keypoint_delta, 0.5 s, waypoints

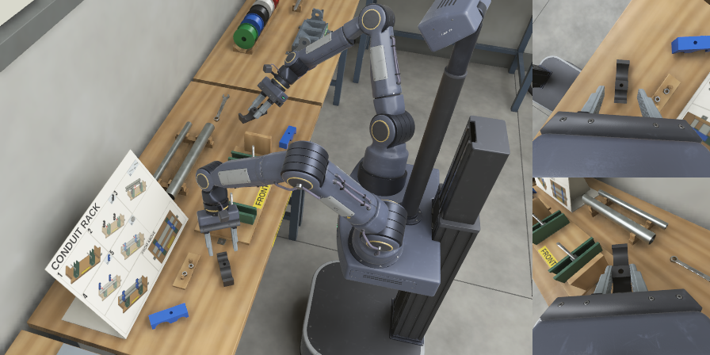R -27 1121 1383, -66 64 -40, -51 1 86, 30. L -108 1163 825, 10 91 -40, -97 0 -25, 60. Base. Camera 1245, 1 73 69, 100 -1 0

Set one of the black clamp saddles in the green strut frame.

R532451423459504567495502568 L500500500 B500500500
